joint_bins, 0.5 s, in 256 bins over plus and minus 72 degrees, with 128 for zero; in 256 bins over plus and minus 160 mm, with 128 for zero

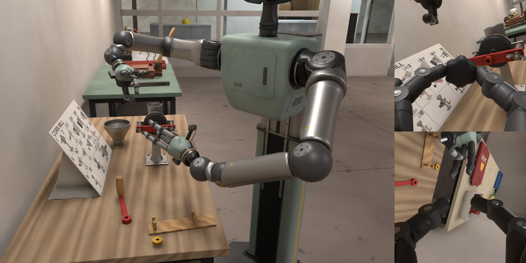R joints 99 103 -87 117 -61 54 39, 389 -337 364, 18 85 -49, -6 51 86, 24, tips 0 -22 145, 23 100 131, 0 20 146, -23 101 131. L joints 62 27 -110 105 23 28 125, 363 -188 250, -17 -97 20, -91 7 -42, 29, tips 0 24 145, 23 -79 145, 0 -22 146, -23 -77 145. Torso joints 715. Base. Camera 1074 724 696, -64 -68 -36, -73 69 1

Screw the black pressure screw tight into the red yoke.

129 147 144 124 115 117 117 49 128 128 128 128 128 128 128 128 128 128 128 128 135 105 132 97 100 156 176 28 128 128 128 128 128 128 128 128 128 128 128 128 128 128 128 128
